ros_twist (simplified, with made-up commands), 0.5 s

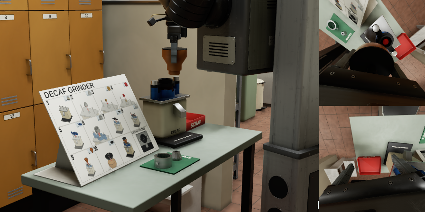R 473 -255 271, 0 0 -100, -48 88 0, 110. L 463 -34 321, 1 0 -100, 73 -68 1, 91. Base. Camera -814 1095 510, 75 -62 -21, -64 -77 0

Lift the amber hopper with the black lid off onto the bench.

right_twist: {linear: {x: 0.052, y: 0.125, z: 0.000}, angular: {x: 0.00, y: 0.00, z: -0.08}}
right_gripper: {position: 0.039}
left_twist: {linear: {x: -0.175, y: 0.026, z: -0.150}, angular: {x: 0.01, y: 0.00, z: 0.00}}
left_gripper: {position: 0.086}
cmd_vel: {linear: {x: 0.000, y: 0.000}, angular: {z: 0.000}}
